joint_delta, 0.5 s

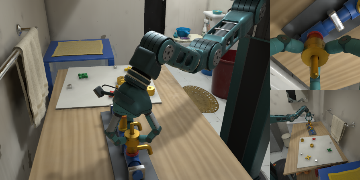R joints -16 68 47 -7 -76 -170, 709 172 101, 0 0 -100, -100 -9 0, 37, tips 0 -28 136, 23 13 136, -22 13 136. Torso joints 552. Base. Camera 968 602 504, -47 -75 -46, -85 53 0

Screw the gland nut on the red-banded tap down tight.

R486516461408495636482t500521487i470482475m530483474 B500500500
